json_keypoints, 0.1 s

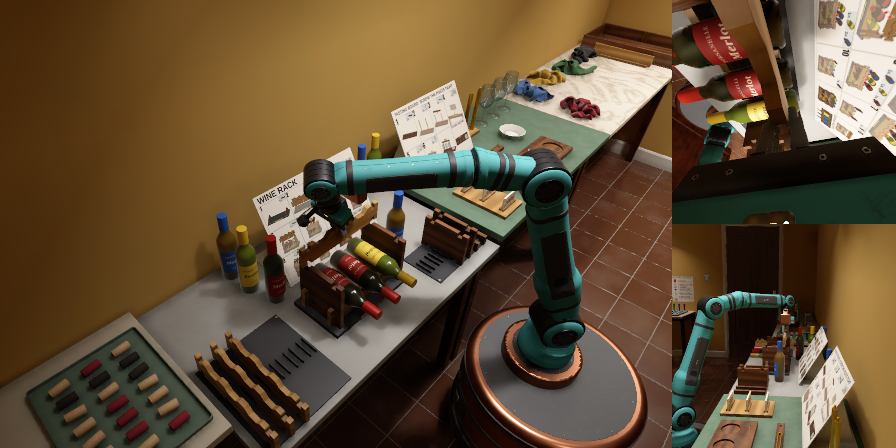R 561 506 214, 2 -34 -94, 100 8 0, 14. Base. Camera -187 1205 1085, 57 -52 -64, -67 -75 1
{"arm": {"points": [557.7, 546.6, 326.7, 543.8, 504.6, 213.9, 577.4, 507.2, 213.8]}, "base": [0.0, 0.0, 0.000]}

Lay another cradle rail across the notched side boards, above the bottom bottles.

{"arm": {"points": [557.9, 544.6, 320.1, 550.8, 503.0, 207.3, 570.8, 504.6, 207.2]}, "base": [0.0, -0.1, 0.000]}
